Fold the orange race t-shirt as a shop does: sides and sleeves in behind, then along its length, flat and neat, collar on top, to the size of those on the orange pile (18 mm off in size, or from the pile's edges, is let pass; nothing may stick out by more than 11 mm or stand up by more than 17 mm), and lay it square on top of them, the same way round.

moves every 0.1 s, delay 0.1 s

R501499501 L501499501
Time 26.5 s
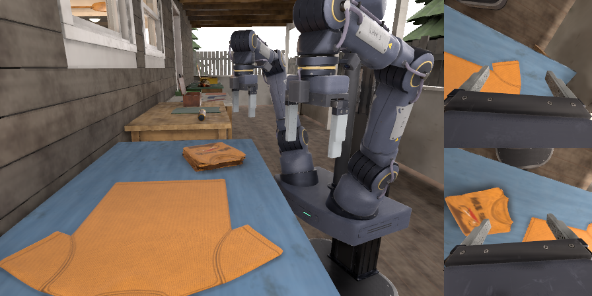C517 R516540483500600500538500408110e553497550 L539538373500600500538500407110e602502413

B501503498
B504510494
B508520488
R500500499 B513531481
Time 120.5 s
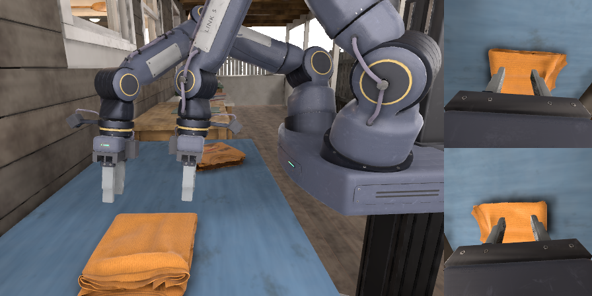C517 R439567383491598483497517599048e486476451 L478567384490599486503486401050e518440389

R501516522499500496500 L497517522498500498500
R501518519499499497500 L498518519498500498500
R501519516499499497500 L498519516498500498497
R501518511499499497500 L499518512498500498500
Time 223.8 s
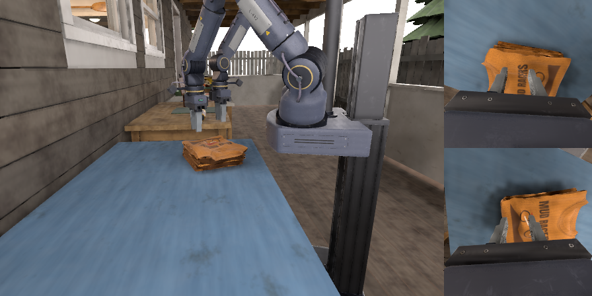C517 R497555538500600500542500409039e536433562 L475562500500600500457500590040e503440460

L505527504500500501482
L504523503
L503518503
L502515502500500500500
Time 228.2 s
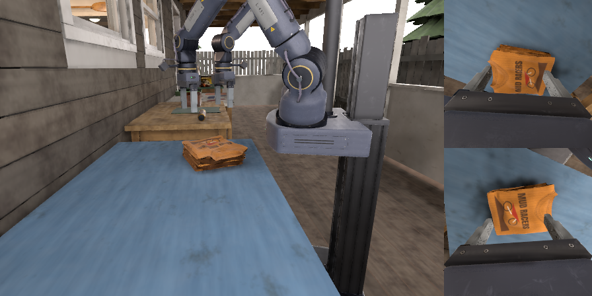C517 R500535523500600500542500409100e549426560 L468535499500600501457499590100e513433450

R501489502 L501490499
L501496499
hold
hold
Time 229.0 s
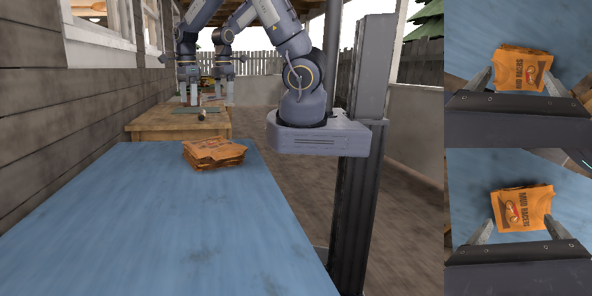C517 R500532524500600500542500409100e551425561 L468532498500600500457499590100e514432449

hold
hold
hold
hold
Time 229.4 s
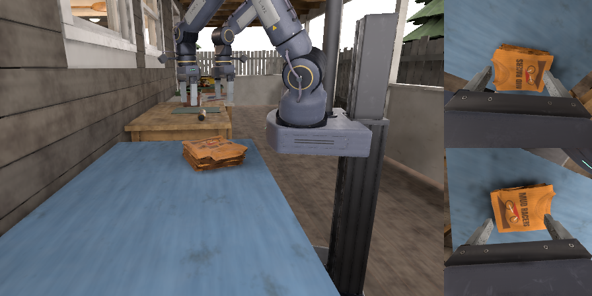C517 R500532524500600500542500409100e551425561 L468532498500600500457499590100e514432449

done
